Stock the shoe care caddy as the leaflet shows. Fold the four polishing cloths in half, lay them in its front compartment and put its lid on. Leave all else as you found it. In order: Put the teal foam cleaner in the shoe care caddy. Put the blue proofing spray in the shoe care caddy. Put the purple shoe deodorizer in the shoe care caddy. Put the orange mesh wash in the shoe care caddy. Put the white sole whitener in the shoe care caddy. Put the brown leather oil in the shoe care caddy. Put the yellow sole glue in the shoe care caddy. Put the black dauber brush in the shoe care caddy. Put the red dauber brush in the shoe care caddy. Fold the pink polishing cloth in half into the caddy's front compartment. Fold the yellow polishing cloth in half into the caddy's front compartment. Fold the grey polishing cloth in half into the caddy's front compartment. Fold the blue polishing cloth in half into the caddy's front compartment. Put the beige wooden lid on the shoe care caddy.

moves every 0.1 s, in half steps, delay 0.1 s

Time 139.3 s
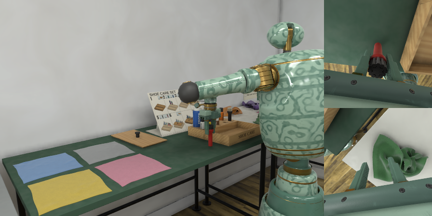C510 R666575694500600500487500599044e735526674 L559596582500600500584500555032e525533519

L512420516500506500500
L526434539499512499500
L537454559499516499500
L546476572500520500500
L549492575500522500500
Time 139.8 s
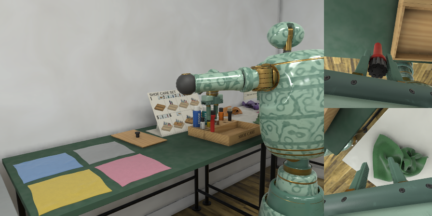C510 R666575694500600500487500599044e735526674 L564579590500600499588500548032e523525530

L551498576500522500500
L551500576501522499500
L551500576503522500500e528512590
L549500575503522500500e533514587
L551500576501522499500e539512584
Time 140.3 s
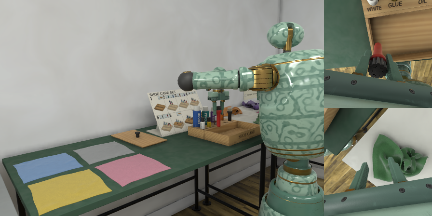C510 R666575694500600500486500599044e735525674 L578578612500600499596500528032e529526562

L549500578501522499500e543510580
L549500578503522500500e548508576
L548500576501522501500e551510573
L546500577500522500500
L542502579501520499500
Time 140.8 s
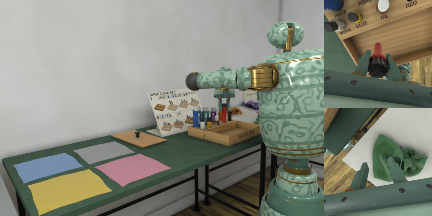C510 R666575694500600500487500599044e735525674 L589578630500600499600500510032e539527579

L535502583503516500500
L525504584503512500500
L515506588
L505508586503502500500
L500514575503502500500
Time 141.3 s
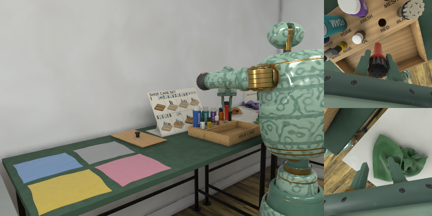C510 R666575694500600500487500599044e735526674 L597579652500600498600500497032e555529594

L499522559
L496526534
L497522514
L496514501
hold
